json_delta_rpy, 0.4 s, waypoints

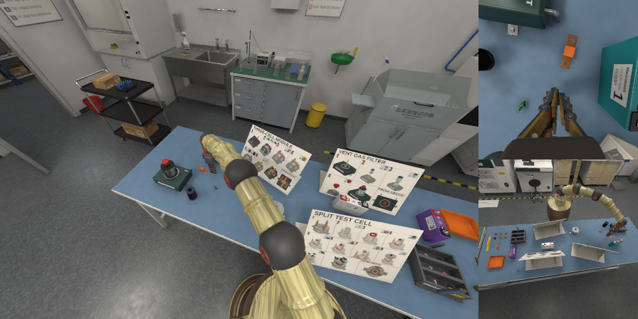R 660 530 58, 1 0 -100, 100 5 1, 3. Base. Camera 59 219 917, 64 14 -75, 22 -97 0

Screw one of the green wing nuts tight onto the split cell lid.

{"arm": {"position": {"x": -65.2, "y": -121.8, "z": 69.3}, "rotation": {"roll": -0.3, "pitch": 0.0, "yaw": 14.6}, "grip": 0.00}, "base": {"forward": 0.0, "left": 0.1, "turn_left": 0.0}}
